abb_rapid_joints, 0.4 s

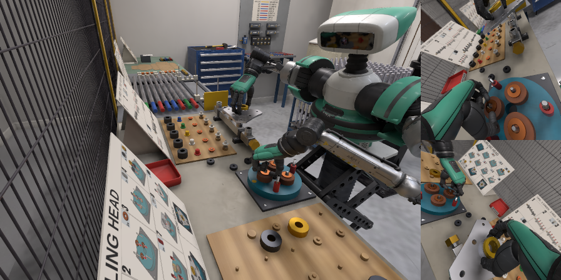R joints 111 78 -78 139 86 -73 38, 406 -167 155, 0 1 -100, 90 44 0, 39, tips 16 20 124, 23 73 125, 6 74 125, -10 43 55, -22 42 51. L joints 62 58 -48 122 80 -70 -4, 455 114 46, 0 0 -100, -50 86 0, 14, tips 17 -27 106, 17 -68 107, 6 -44 69, -9 -40 61, -21 -40 56. Torso joints 192. Base. Camera 805 591 480, -29 -83 -48, -95 32 1
T_ROB_R: MoveAbsJ [111.5,77.7,-78.3,139.1,85.9,-72.5,38.5], vmax, fine, tool0;
T_ROB_R: g_MoveTo 39.2;
T_ROB_R: Set_thumb [15.7,19.5,124.0];
T_ROB_R: Set_index [23.5,73.5,125.0];
T_ROB_R: Set_middle [5.8,73.9,124.9];
T_ROB_R: Set_ring [-10.0,43.4,55.4];
T_ROB_R: Set_little [-21.9,41.9,50.8];
T_ROB_L: MoveAbsJ [61.9,57.6,-47.9,122.5,79.8,-69.8,-4.5], vmax, fine, tool0;
T_ROB_L: g_MoveTo 13.6;
T_ROB_L: Set_thumb [16.9,-27.1,105.7];
T_ROB_L: Set_index [17.3,-67.7,106.7];
T_ROB_L: Set_middle [6.2,-43.8,69.0];
T_ROB_L: Set_ring [-9.5,-40.2,61.3];
T_ROB_L: Set_little [-20.7,-39.5,55.8];
Set_torso [192.4];
Set_base [0.0,0.0,0.0];

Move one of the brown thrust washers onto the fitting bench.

T_ROB_R: MoveAbsJ [111.6,77.7,-78.2,139.1,86.1,-72.7,38.5], vmax, fine, tool0;
T_ROB_R: g_MoveTo 24.3;
T_ROB_R: Set_thumb [18.9,52.6,113.0];
T_ROB_R: Set_index [22.3,55.4,120.1];
T_ROB_R: Set_middle [5.2,56.1,119.0];
T_ROB_R: Set_ring [-10.1,43.7,55.2];
T_ROB_R: Set_little [-21.5,41.9,50.8];
T_ROB_L: MoveAbsJ [62.4,57.7,-47.5,122.7,80.4,-70.5,-4.2], vmax, fine, tool0;
T_ROB_L: g_MoveTo 9.5;
T_ROB_L: Set_thumb [17.0,-29.3,105.0];
T_ROB_L: Set_index [17.2,-65.3,106.2];
T_ROB_L: Set_middle [6.2,-43.8,65.6];
T_ROB_L: Set_ring [-10.4,-41.1,58.0];
T_ROB_L: Set_little [-21.0,-40.6,52.7];
Set_base [-0.1,-0.1,0.0];
